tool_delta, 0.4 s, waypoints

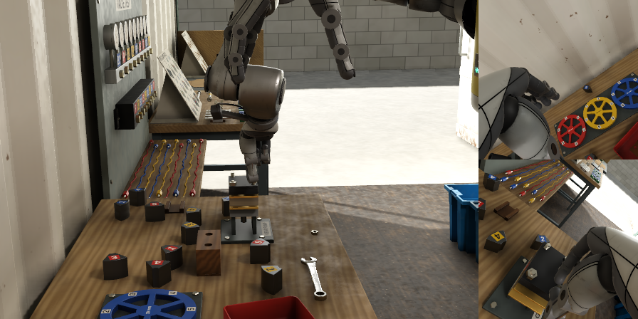R 18 372 1264, -1 100 0, -3 0 100, 0, tips 18 39 123, 19 62 124, 7 48 68, -11 46 61. L 58 84 729, 0 100 0, 100 0 2, 104, tips 9 10 133, 25 -112 135, 6 -113 135, -11 -113 131. Base. Camera 1349, 0 25 97, 100 2 0

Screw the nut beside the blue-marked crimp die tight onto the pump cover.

R496500502500499609500t501510496i501492496m500500500r500500500 L501501500500500500500 B500500500
